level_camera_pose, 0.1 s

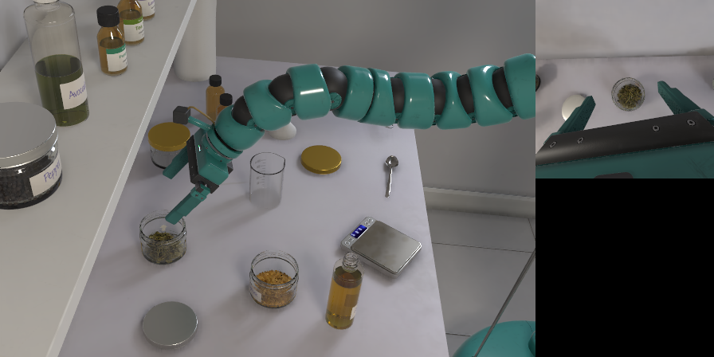R -129 765 859, -63 77 -10, -16 0 99, 110. Camera 1665, 3 64 77, 100 -5 0
R468691465437577490484500599110

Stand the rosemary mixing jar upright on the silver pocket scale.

R468695465
